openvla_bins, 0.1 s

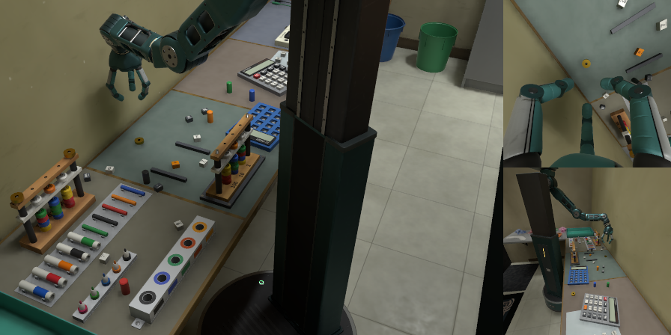R -357 -222 1561, 0 77 63, 9 63 -77, 48, tips 0 -32 152, 28 16 152, -28 16 152. Base. Camera 1008, 0 -77 -63

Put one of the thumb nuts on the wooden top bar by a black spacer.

128 134 133 128 128 128 84 128 128 128 128 128 128 128 128 128 128 128 128
